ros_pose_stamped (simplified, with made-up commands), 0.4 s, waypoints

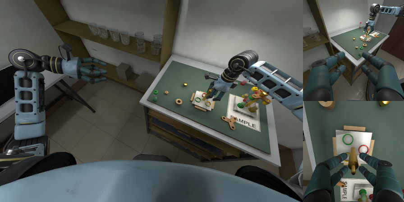R 478 -312 93, 2 2 -100, 94 -34 2, 26, tips 18 -21 131, 19 21 131, -19 21 131, -19 -21 131. L 458 240 249, 31 -86 -41, -93 -36 5, 39, tips 19 28 131, 19 -27 131, -19 -27 131, -19 27 131. Base. Camera 123 4 553, 54 3 -84, 6 -100 0
right_pose: {position: {x: 0.4783, y: -0.3120, z: 0.0927}, orientation: {x: -0.817, y: -0.577, z: -0.016, w: 0.002}}
right_gripper: {position: 0.0264}
right_thumb: {thumb_x: 0.0183, thumb_y: -0.0215, thumb_z: 0.1311}
right_index: {index_x: 0.0186, index_y: 0.0212, index_z: 0.1312}
right_middle: {middle_x: -0.0186, middle_y: 0.0209, middle_z: 0.1307}
right_ring: {ring_x: -0.0186, ring_y: -0.0212, ring_z: 0.1307}
left_pose: {position: {x: 0.4578, y: 0.2395, z: 0.2491}, orientation: {x: 0.699, y: -0.463, z: 0.437, w: 0.325}}
left_gripper: {position: 0.0386}
left_thumb: {thumb_x: 0.0186, thumb_y: 0.0276, thumb_z: 0.1314}
left_index: {index_x: 0.0186, index_y: -0.0272, index_z: 0.1312}
left_middle: {middle_x: -0.0186, middle_y: -0.0272, middle_z: 0.1312}
left_ring: {ring_x: -0.0186, ring_y: 0.0272, ring_z: 0.1313}
base: {forward: 0.0000, left: 0.0000, turn_left: 0.000}

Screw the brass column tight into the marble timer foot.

right_pose: {position: {x: 0.4930, y: -0.3114, z: 0.0934}, orientation: {x: -0.538, y: -0.843, z: -0.015, w: -0.006}}
right_thumb: {thumb_x: 0.0183, thumb_y: -0.0220, thumb_z: 0.1303}
right_index: {index_x: 0.0186, index_y: 0.0211, index_z: 0.1303}
right_middle: {middle_x: -0.0186, middle_y: 0.0204, middle_z: 0.1307}
right_ring: {ring_x: -0.0186, ring_y: -0.0209, ring_z: 0.1307}
left_pose: {position: {x: 0.4578, y: 0.2403, z: 0.2489}, orientation: {x: 0.699, y: -0.464, z: 0.437, w: 0.325}}
left_gripper: {position: 0.0382}
left_index: {index_x: 0.0186, index_y: -0.0275, index_z: 0.1315}
left_middle: {middle_x: -0.0186, middle_y: -0.0275, middle_z: 0.1315}
left_ring: {ring_x: -0.0186, ring_y: 0.0275, ring_z: 0.1315}
base: {forward: -0.0001, left: 0.0000, turn_left: 0.000}
